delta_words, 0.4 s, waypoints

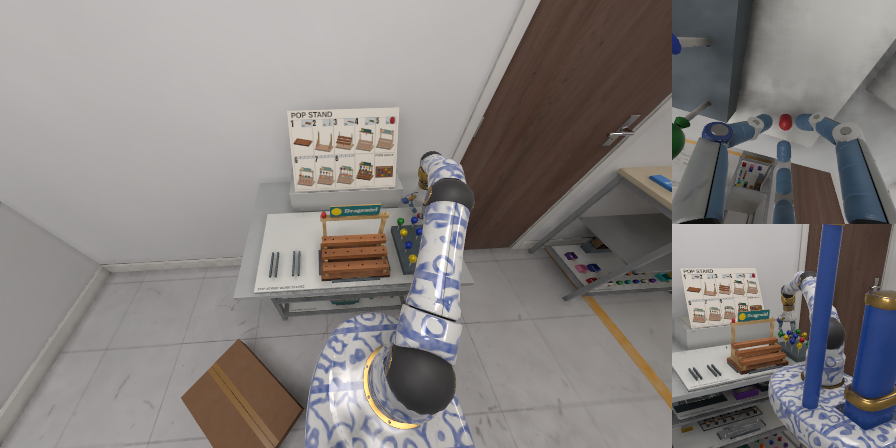R 360 696 652, 14 99 1, 10 -2 99, 32, tips 0 -24 146, 21 12 146, -21 12 147. Base. Camera 738, 0 77 64, 100 0 0

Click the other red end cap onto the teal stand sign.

R down 13 away 2 tipaway 0 open 1t500501500i501500500m500500500 B500500500
